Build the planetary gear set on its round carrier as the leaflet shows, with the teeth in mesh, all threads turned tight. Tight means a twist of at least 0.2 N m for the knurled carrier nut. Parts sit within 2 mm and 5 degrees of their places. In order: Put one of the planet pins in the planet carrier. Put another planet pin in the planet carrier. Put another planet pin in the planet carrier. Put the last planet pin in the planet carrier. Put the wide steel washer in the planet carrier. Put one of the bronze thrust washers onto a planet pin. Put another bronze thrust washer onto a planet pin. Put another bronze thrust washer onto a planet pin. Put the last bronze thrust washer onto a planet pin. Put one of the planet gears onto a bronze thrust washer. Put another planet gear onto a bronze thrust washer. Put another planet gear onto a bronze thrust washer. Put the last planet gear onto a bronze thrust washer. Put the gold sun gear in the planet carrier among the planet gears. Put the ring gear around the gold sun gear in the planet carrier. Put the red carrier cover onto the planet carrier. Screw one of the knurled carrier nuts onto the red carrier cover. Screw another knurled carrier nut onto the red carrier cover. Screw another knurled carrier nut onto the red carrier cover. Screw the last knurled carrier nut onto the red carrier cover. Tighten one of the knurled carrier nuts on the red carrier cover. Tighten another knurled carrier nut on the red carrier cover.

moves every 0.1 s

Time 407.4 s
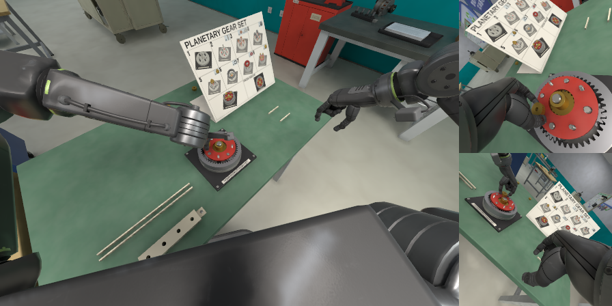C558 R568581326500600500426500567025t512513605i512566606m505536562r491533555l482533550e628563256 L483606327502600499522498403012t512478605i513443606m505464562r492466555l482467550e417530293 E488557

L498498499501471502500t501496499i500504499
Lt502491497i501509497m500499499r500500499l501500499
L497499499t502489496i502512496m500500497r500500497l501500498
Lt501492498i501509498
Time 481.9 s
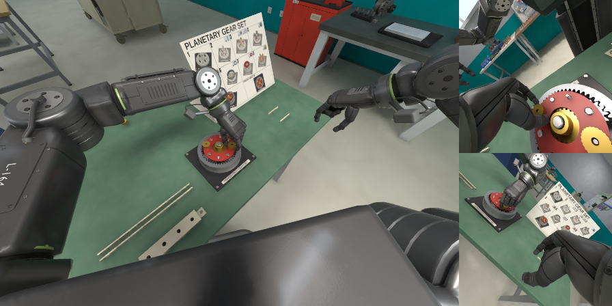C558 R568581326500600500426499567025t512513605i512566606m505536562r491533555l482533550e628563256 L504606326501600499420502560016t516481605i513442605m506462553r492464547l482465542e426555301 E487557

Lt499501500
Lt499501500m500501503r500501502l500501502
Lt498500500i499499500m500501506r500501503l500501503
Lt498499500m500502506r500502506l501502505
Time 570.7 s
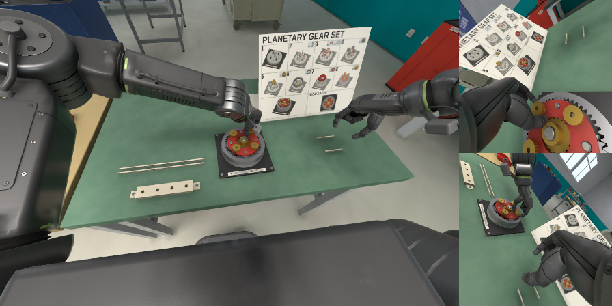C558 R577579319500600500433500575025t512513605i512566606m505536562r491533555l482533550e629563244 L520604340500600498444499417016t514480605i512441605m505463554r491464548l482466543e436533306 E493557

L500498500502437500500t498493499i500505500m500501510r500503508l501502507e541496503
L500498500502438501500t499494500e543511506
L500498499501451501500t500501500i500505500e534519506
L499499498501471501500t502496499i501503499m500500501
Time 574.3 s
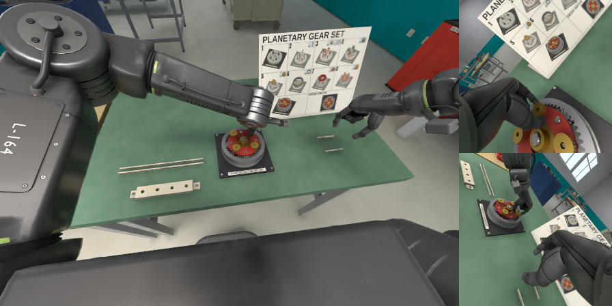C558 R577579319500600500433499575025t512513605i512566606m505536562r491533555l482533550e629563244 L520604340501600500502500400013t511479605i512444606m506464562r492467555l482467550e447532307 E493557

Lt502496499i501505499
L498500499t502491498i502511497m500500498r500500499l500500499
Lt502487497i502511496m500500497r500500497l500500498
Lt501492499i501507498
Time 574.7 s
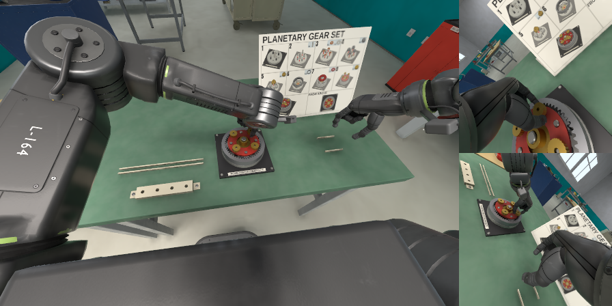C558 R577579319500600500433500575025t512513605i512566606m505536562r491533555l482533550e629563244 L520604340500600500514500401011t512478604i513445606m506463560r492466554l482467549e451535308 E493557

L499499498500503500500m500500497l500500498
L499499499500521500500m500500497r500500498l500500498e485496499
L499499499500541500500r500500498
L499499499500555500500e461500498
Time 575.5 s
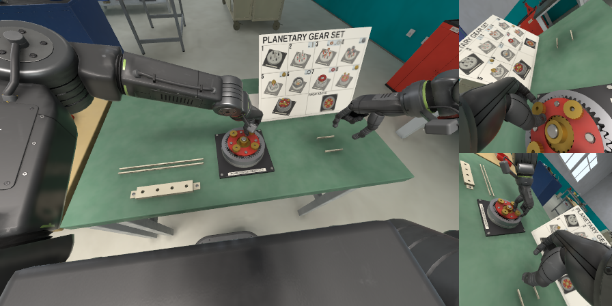C558 R577580319500600500433499575025t512513605i512566606m505536562r491533555l482533550e629563244 L520604340498600499421498439010t513477604i512444606m506463554r492466549l482466545e434535306 E493557

L500498500500558498500t500487496i503518494m500499498e485541504
L500499500500559498500
L499499499500561498500i503516495r499499499
L499499498499562498500
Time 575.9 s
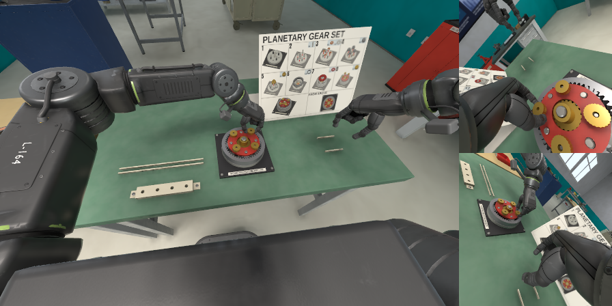C558 R577579319500600500433499575025t512513605i512566606m505536562r491533555l482533550e630563244 L520604340498600501400498506011t513477604i513445605m506462553r492465548l482465543e432550308 E493557

L500499498499561498500e541526507
L500499498499546498500
Lt500488497i502514496r500499499
L499499498500492500500t500495499i501505499
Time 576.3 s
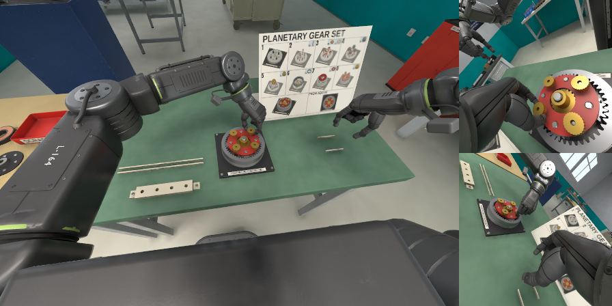C558 R577579319500600500433499575025t512513605i512566606m505536562r491533555l482533550e629563244 L520603339500600500414500551012t513478604i514445605m506462553r491464547l482465543e442557310 E493557

L499499499500465501500t500500499i500499500r500501500e474487498
L498499499500447500500t500501500i499498500r500501500
L498499499500440499500t501501500i500498500e470460493
L499499499500440499500t501502500i500498500
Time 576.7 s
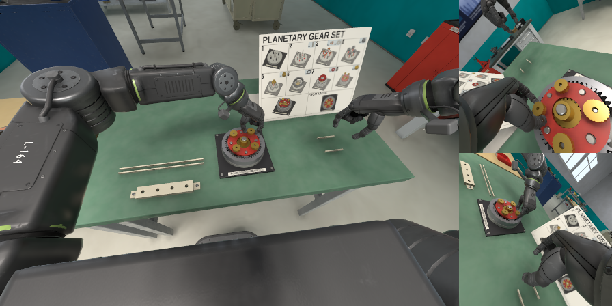C558 R577579319500600500433500575025t512513605i512566606m505536562r491533555l482533550e630563244 L520604340498600500400498492015t513480604i513442606m506462553r491465547l482465543e432550308 E493557

L499498498500443498500
L499499498500445499500t500501500e510455493
L499499498500444499500i500499499m500501504r500500503l500501503
L499499499501442499500m500500505r500501503
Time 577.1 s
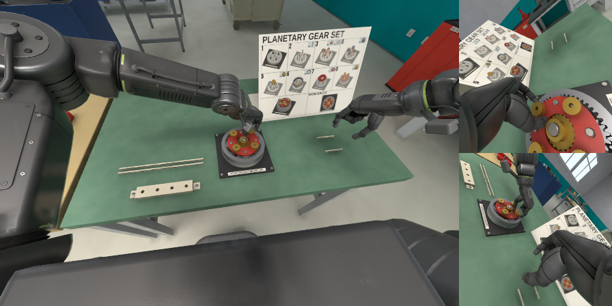C558 R577579319500600500433499575025t512513605i512566606m505536562r491533555l482533550e629563244 L520604340499600498428498431016t513481604i514441605m506463554r491465549l482466544e434533306 E493557

L499498500502439499500i499499500m500500505r500501506l501502503
L499498500502438500500t500496500i499503500m499500507r500501506l501501505
L500498500502437500500r500500505e542507505
L500498499501447500500i500505500e535518506
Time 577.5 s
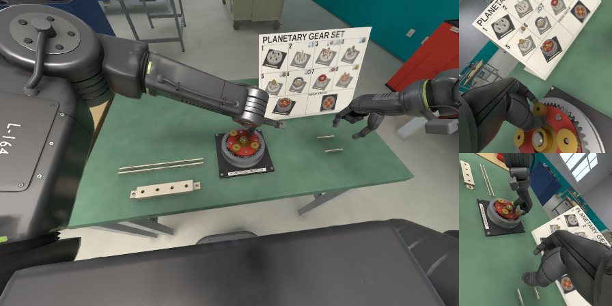C558 R577579319500600500433500575025t512513605i512566606m505536562r491533555l482533550e629563244 L520604340501600500493500400014t512479604i513443605m505463562r491466555l482467550e445532307 E493557

L499499498501467501500t500501500i500504500m500500501
L498499499500485501500i500502500
Lt501495499i501505499
Lt501488498i501510497m500500497r500500498l500500498
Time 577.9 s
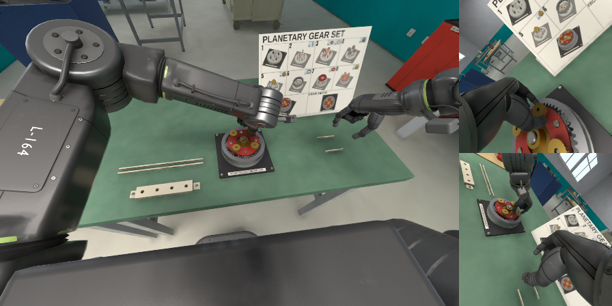C558 R577579319500600500433500575025t512513605i512566606m505536562r491533555l482533550e629563244 L519603340500600500514500401013t512479604i513445605m505463562r491466556l482467550e450536308 E493557

Lt502484496i502514495
L499500499500510500500r500500497l501500498
L500500499500529500500t501485496i502514495m500500497l501500498e480495499
L500500499500548500500i502514496r500500498
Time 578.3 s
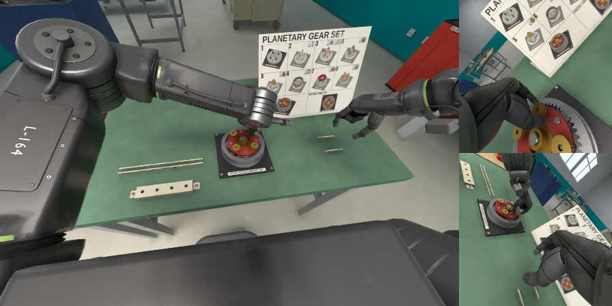C558 R577579319500600500433499575025t512513605i512566606m505536562r491533555l482533550e629563244 L520604340500600500494500400011t513478604i513446605m505463558r492466553l483467547e447536308 E493557

L499499499500558500500m500500497r500500498l500500498e461499497
L499499498500561499500m500500497r500500498l500500498
L499499498500562499500
L500499499500561499500m500500498r500500498l500500498
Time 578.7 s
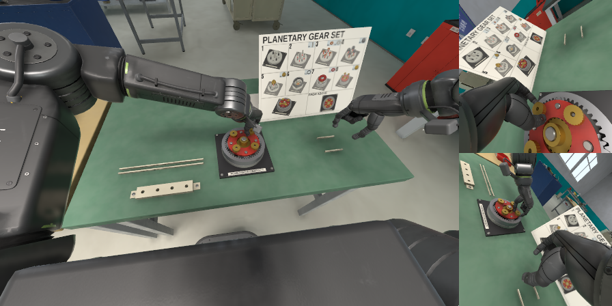C558 R577580319500600500433499575025t512513605i512566606m505536562r491533555l482533550e629563244 L520604339498600499428498430010t513477604i512444605m505463555r492466551l482467545e435536307 E493557

L500499499500559499500
L500499499500558498500m500499498r500499498l500499498
L500499499499559498500
L500500499499561498500
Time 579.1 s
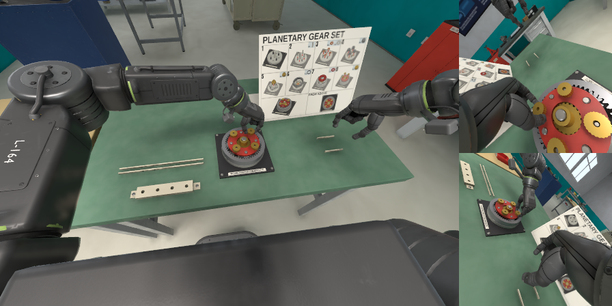C558 R577579319500600500433499575025t512513605i512566606m505536562r491533555l482533550e630563244 L520604340498600500400498494011t513477604i513445605m505462553r492466548l482466543e431548308 E493557

L500500498499563498500
L500499498500557498500t500486496i503516495r500499499l500499500e541520506
L500499497500538499500
L500499498500512500500t500491498i502510497
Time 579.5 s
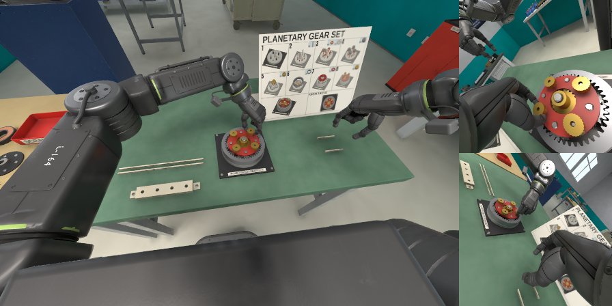C558 R577579319500600500433499575025t512513605i512566606m505536562r491533555l482533550e629563244 L520604339500600500414501551011t513478604i514445605m505462553r492465548l482465543e441557309 E493557

L499500499500480501500t500497500i499502500r500501500l500501500
L499500499501456501500t501500500i499499500r500501501e468483496
L498499499501443500500t501500500i499498500
L498499499501440499500t501501500i500498500e476455493
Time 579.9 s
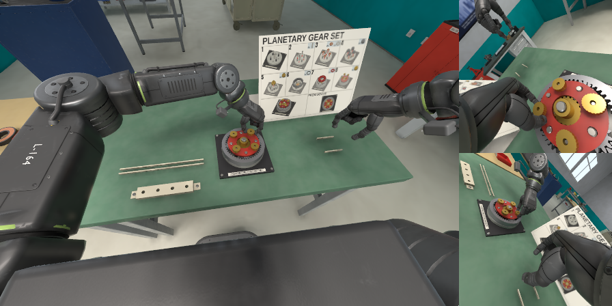C558 R577580319500600500433499575025t512513605i512566606m505536562r491533555l482533550e630563244 L520605340498600500400498503014t512479605i512443606m505462553r492466548l482466543e434553309 E493557

L499499499500442498500t501502500i500498500
L499499498500444499500i500498500e505447492
L499498498500444499500e513463495
L499499498500441499500m500501503r500500502l500500501
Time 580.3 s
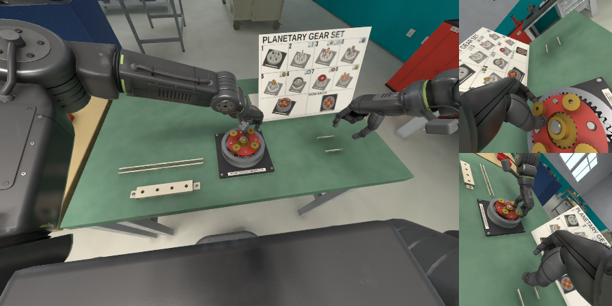C558 R577579319500600500433499575025t512513605i512566606m505536562r491533555l482533550e629563244 L520604340499600499421498438017t513481605i513441606m505462553r492466549l482466543e433535306 E493557

L499499499501439499500m500501506l501501504
L499498500502438499500t499497500i500503500m500501509r500500507l501501507e536494503
L500498500502437500500t499495500i500506500
L500498500502440501500t499494500i500506500e541514506
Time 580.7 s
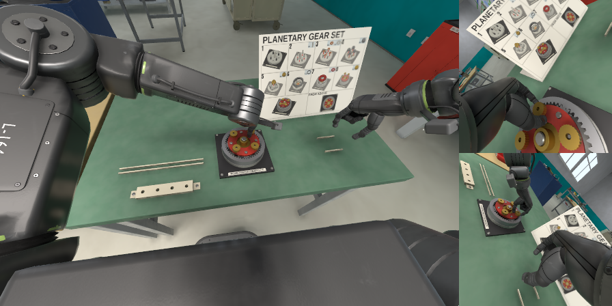C558 R577579319500600500433500575025t512513605i512566606m505536562r491533555l482533550e629563244 L520604340501600499485499401013t512479605i513443606m505464562r492466555l482467550e443532307 E493557

L499499499501456501500t500499500i500507500
Lt503494498i501506498
Lt504488496i502511496m500500498r500500497l500500498
Lt504484496i502512496m500500497
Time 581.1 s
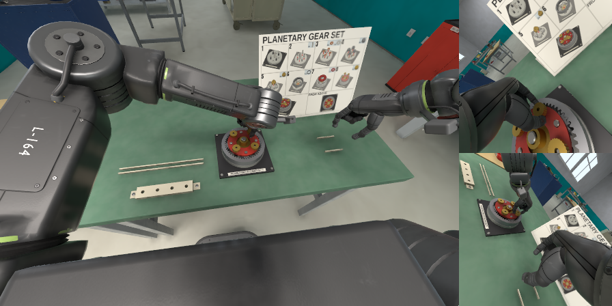C558 R577580319500600500433500575025t512513605i512566606m505536562r491533555l482533550e629563244 L519604340501600500513500401011t511478604i513445605m505463561r492466554l482467549e450536308 E493557

Lt504489498i501507498l501500498e501505501
Lt503492499i500506499m500500497r500500498l501500498
Lm500500497r500500498
Lr500500498l500500498
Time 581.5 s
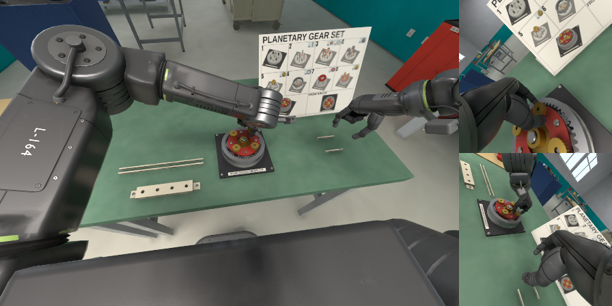C558 R577579319500600500433499575025t512513605i512566606m505536562r491533555l482533550e629563244 L519604340500600500513500401012t511478605i512445606m505463557r492466552l483467547e450537308 E493557

L500499499500502500500t503492498i501507498m500500497r500500498l500500498
L500499499500518500500e488495499
L500499499500539500500e473494498
L500499499500554500500r499499499l500499499
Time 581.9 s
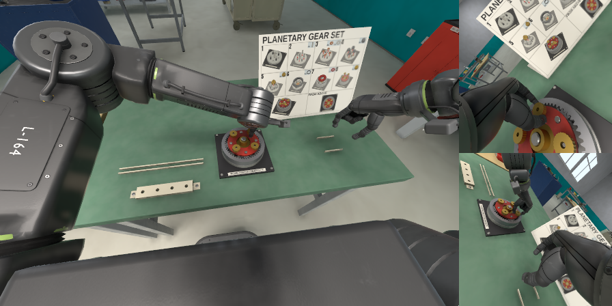C558 R577580319500600500433499575025t512513605i512566606m505536562r491533555l482533550e629563244 L520604340499600499485499401012t513478604i512445605m506463555r492466550l483467545e446536308 E493557

L499499499500560499500t502491498e459501496
L499499499500562499500t500490498i501509498m500499499r500499498
L500499498500562499500t500489497i502511497r500499498l500499499
L500499499500560499500t500488497i502513496m500499498
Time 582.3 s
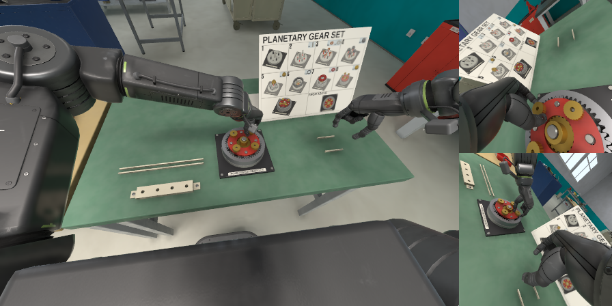C558 R577579319500600500433499575025t512513605i512566606m505536562r491533555l482533550e630563244 L520604340498600499422498437011t514477604i512444606m506462554r492465548l482466544e434537306 E493557

L500499499500558498500t500487496i503515495l500499499
L500499499500558498500t501486496i503516495r500499499l500499499
L500499499500560498500t500485496
L500499498500562499500
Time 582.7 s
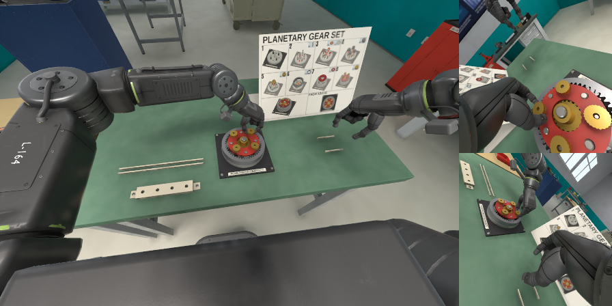C558 R577579319500600500433499575025t512513605i512566606m505536562r491533555l482533550e630563244 L520604340499600500400499503011t514477604i513445605m506462553r492464547l482465543e431550308 E493557

L500499498499563499500e541526506
L500499497499548499500
L500498497499527499500t500487496i502514496
L499499498500495500500t500494499i501506499
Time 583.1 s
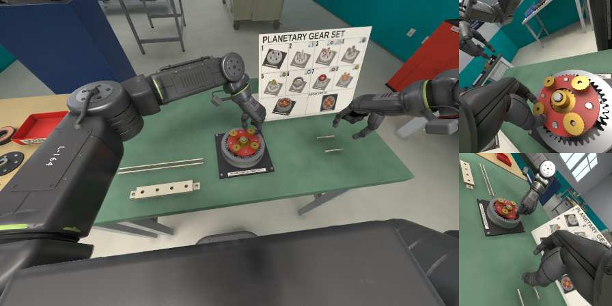C558 R577579319500600500433500575025t512513605i512566606m505536562r491533555l482533550e629563244 L520604339500600499414501551012t514478605i513446605m506462553r492464547l482465543e442557309 E493557

L499499499501467501500t500499500i500499500e475487498
L498499499501448501500t501500500i500498500
L498499499501441500500t501501500i500498500e469460493
L499499499501441499500t501502500i500498500
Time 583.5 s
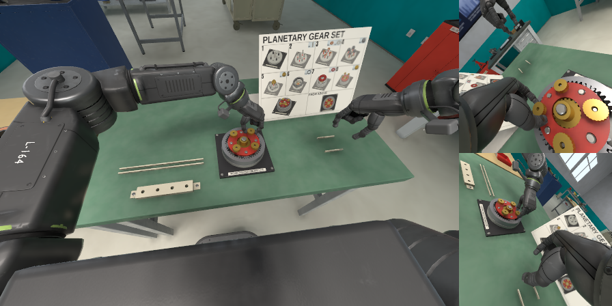C558 R577579319500600500433499575025t512513605i512566606m505536562r491533555l482533550e630563244 L520604340498600500400498494015t514480605i513443606m506462553r492464547l482465543e433550308 E493557

L499499499501443499500i500498500
L499499497500444499500e508455493
L498499497500444499500e511481498
L499499499501442499500m500501502r500500501l500500501
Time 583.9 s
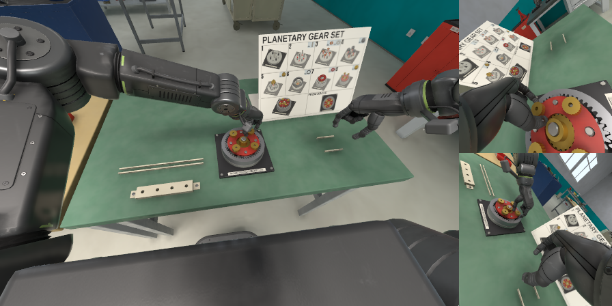C558 R577579319499600500433499575025t512513605i512566606m505536562r491533555l482533550e629563244 L520604339499600498427498432016t513480605i513441606m506462553r492464547l482465543e433534306 E493557

L499498501502440499500t499500500m500501505r500500503l500502504
L499498500503438500500t499494500i499505500m500501509r500503508l501503507
L500498499502438500500i499506500
L500498499502446501500t500494500i500506500e540512505
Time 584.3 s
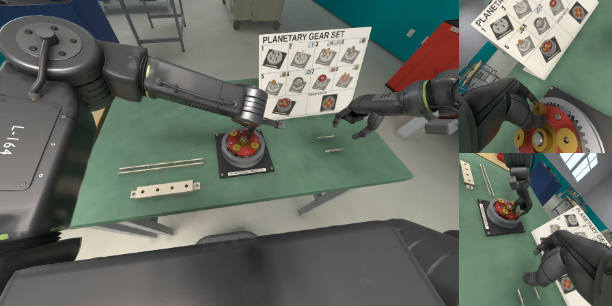C558 R577579319500600500433500575025t512513605i512566606m505536562r491533555l482533550e629563244 L520604340501600499492499400012t511479605i512443606m506464561r492467555l482468550e443535308 E493557

L499499499501465501500t501496499i500504499
Lt503490497i501509497m500500499r500499499l500499499
Lt504484495i502514495m500500497r500500497l500500498
Lt504482495i502515495
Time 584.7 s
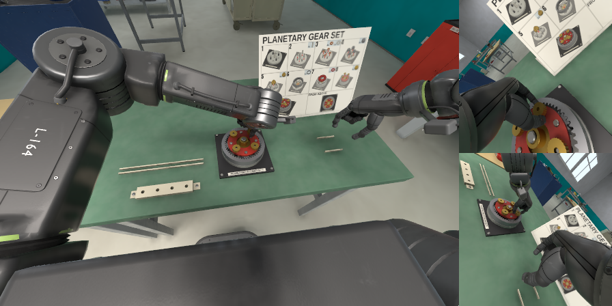C558 R577580319500600500433500575025t512513605i512566606m505536562r491533555l482533550e629563244 L520604340501600500514500401011t511478605i513445605m506463560r492466553l482467549e450538308 E493557

Lm500500497r500500498l501500498
L500499499501508500500t504483495i502514496m500500497r500500498l501499498
L500499499500527500500r500500498e482493498
L500499499500546500500m500500497r500500498l500500498
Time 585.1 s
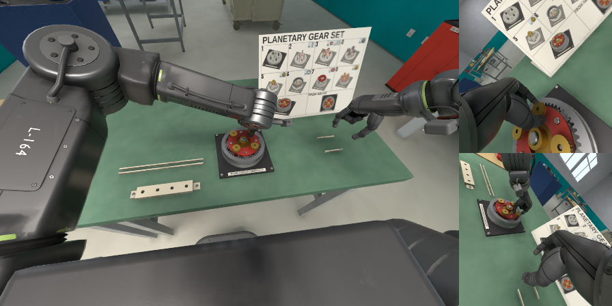C558 R577580319500600500433499575025t512513605i512566606m505536562r491533555l482533550e629563244 L520604340500600500495500400011t511477605i512445605m506463557r492466551l483467547e447537308 E493557

L500499499500557500500e460497496
L500499499500561500500t504484495m500500498r500500498l500500498
L500499499500562499500m500500498r500500498
L500499499500561499500
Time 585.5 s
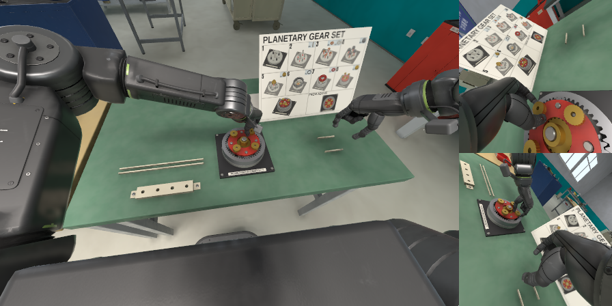C558 R577579319500600500433499575025t512513605i512566606m505536562r491533555l482533550e630563244 L520604340499600499429498429010t513477604i512444606m506463554r492467549l482467545e435537307 E493557

L501499498500559498500
L501498498500558498500t502485496m500499499r500499499l500499499
L501499498500559499500
L500499498500561499500
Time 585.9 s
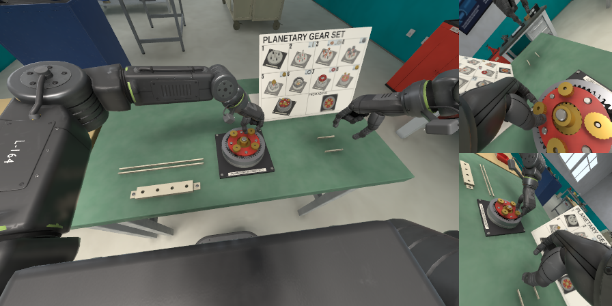C558 R577579319500600500433499575025t512513605i512566606m505536562r491533555l482533550e630563244 L520604340499600500400499492011t513477605i512445606m506462553r492466548l482466544e431548307 E493557

L500499497500563499500e533533507
L500499496499559499500r499499499l500499499
L500499496499540499500
L499499496499515499500t501489497i502510497r500499500
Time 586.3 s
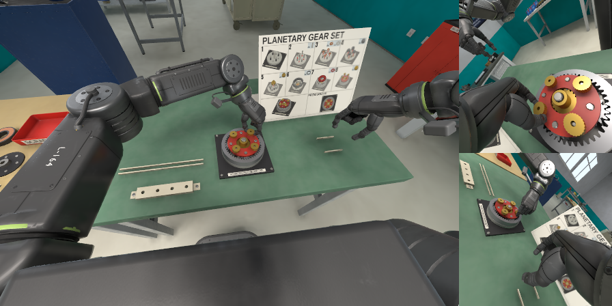C558 R577580319500600500433500575025t512513605i512566606m505536562r491533555l482533550e629563243 L520605340501600499414501550011t513478605i512445605m506462553r491465547l482465543e441558309 E493557

L499499497500483501500t500496499i500503499r500500501l500501500e487492499
L498499498501459501500t500499500i500499500r501501501
L498499498501444501500t501500500i500498500l500501501
L498499498500440500500t502501500i500497500e475457493
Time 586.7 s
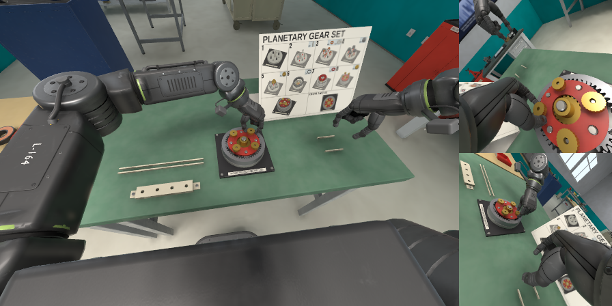C558 R577579319500600500433499575025t512513605i512566606m505536562r491533555l482533550e630563244 L520604340499600500400499505014t512479605i512443605m506462553r492466548l482466543e434552309 E493557

L499499498500441499500t501502500i500497500
L498499498500444499500t501503500i500496500e505441491
L498499498500444499500i500498500e513459494
L498499498500443499500t500501500m500501502r500500501l501500501
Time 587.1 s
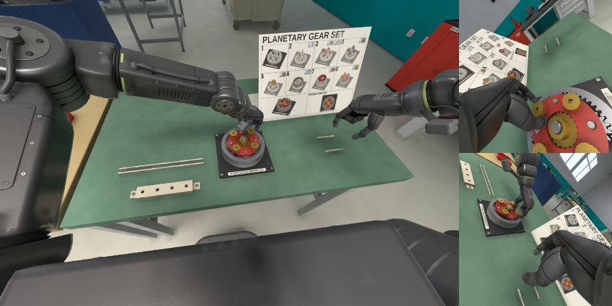C558 R577579319500600500433499575025t512513605i512566606m505536562r491533555l482533550e629563244 L520604340499600499420499440018t514482605i512440605m506462553r492466548l482466544e433534306 E493557

L499499499501441499500t499500500m500500505r499500503l501502502
L499498500502439500500t499497500i500502500m499501509r499500507l501501506e534492502
L499498500502438501500t500494500i500506500
L499498500502439501500l500500504e542510505
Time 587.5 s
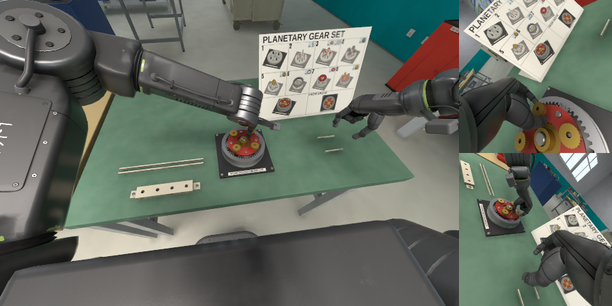C558 R577579319500600500433500575025t512513605i512566606m505536562r491533555l482533550e629563244 L520604340501600499481499402013t512479605i513443606m505464561r492466555l482467549e443531306 E493557

L499498499502453501500t500499500i500506500e531519506
L498499499501473501500t500497499i500503499
Lt502491498i501508498
Lt503484496i502513496m500500497r500500497l500500498
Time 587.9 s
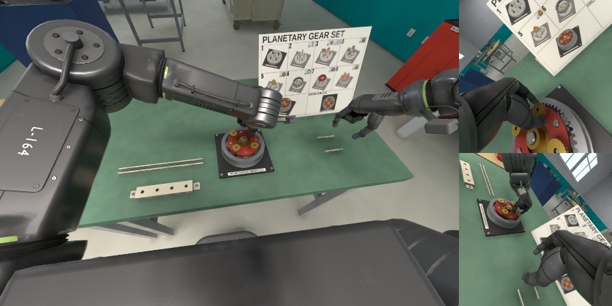C558 R577579319500600500433500575025t512513605i512566606m505536562r491533555l482533550e629563244 L520604340501600499514499401012t512479605i513445605m505464562r492466555l482467550e450536308 E493557

L499499498t503482495i502515495l501500498
hold
L499499499501515500500i502515495m500500497r500500498l501500498e491496499
L499499499500535500500r500500498
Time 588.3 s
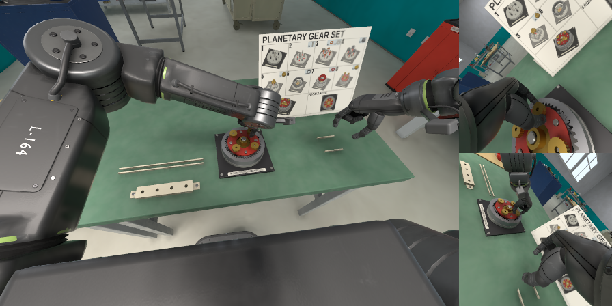C558 R577579319499600500433499575025t512513605i512566606m505536562r491533555l482533550e629563244 L520604340500600500504500400011t513477605i513445605m505463558r492466552l483467547e449536308 E493557

L499499499500552500500m500500497r500500498l500500498e461495497
L499499499500560500500
L500499499500562500500t500484495m500500497r500500498l500500498
L500499499500563499500
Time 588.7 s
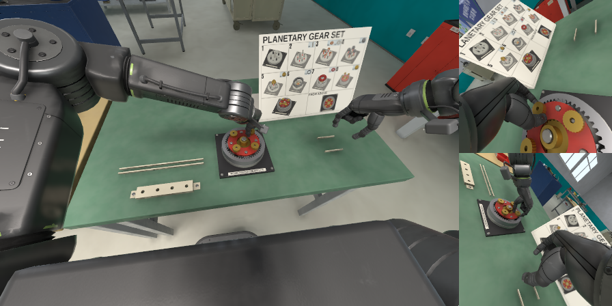C558 R577579319500600500433499575025t512513605i512566606m505536562r491533555l482533550e630563244 L520604340498600499438498421010t514477605i512444605m505463555r492466550l482467545e437535307 E493557

L500499499500561498500
L500498499500559498500i503516495m500499498r500499498l500499499
L500499499500558498500
L500499499500560498500
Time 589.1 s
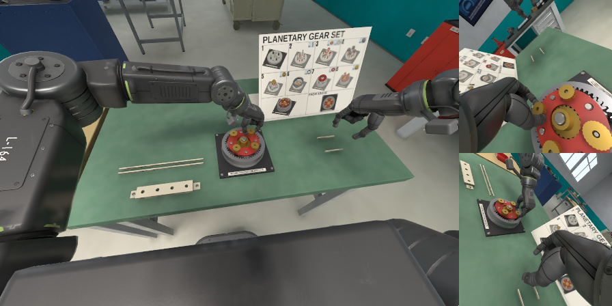C558 R577579319500600500433499575025t512513605i512566606m505536562r491533555l482533550e630563244 L520604340498600500402498481011t513477604i513444605m505462553r492465548l482466544e431544307 E493557

L500499499499562498500
L500499498499563499500
L500499497499552499500t500485496r500499499l500499499e540514505
L500498497500531499500
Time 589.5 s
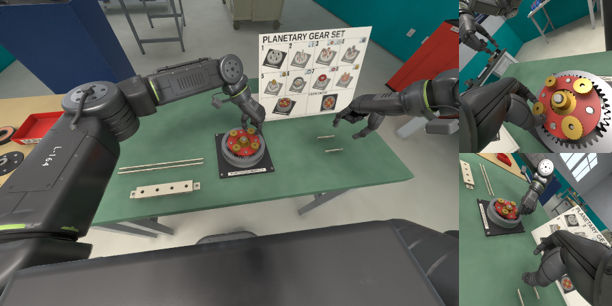C558 R577579319500600500433500575025t512513605i512566606m505536562r491533555l482533550e629563244 L520604339500600499412500548011t513477605i513445605m505462553r492465548l482466543e440557309 E493557

L500498498501502500500t500492498i501508498
L499499499501472501500t500499500i500499500r500501501l500501501
L499499499501451501500t501500499i500498500r500501501l500501501
L498499499500441500500t501500500i500497500e466467493
